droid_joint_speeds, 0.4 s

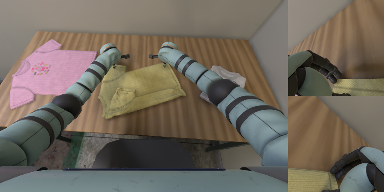R joints 55 15 -46 51 33 -75 89, 636 -131 16, 2 0 -100, 93 -37 2, 30, tips 12 18 104, 18 61 105, 4 61 105. L joints 45 12 -24 58 18 -83 85, 624 187 17, 2 2 -100, -87 -50 -2, 30, tips 13 -18 104, 17 -61 105, 4 -60 105. Torso joints 300. Base. Head 0 58. Camera 98 0 609, 47 0 -88, 0 -100 0

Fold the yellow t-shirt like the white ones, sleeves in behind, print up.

[0.00, 0.00, 0.00, -0.01, -0.01, 0.01, 0.00, 0.62, 0.000, 0.000, 0.000, 0.000, 0.000, 0.000, 0.000, 0.000, 0.000, 0.00, 0.00, 0.00, -0.01, -0.01, 0.01, 0.00, 0.63, 0.000, 0.000, 0.000, 0.000, 0.000, 0.000, 0.000, 0.000, 0.000, 0.000, 0.000, 0.000, 0.000, 0.00, 0.00]
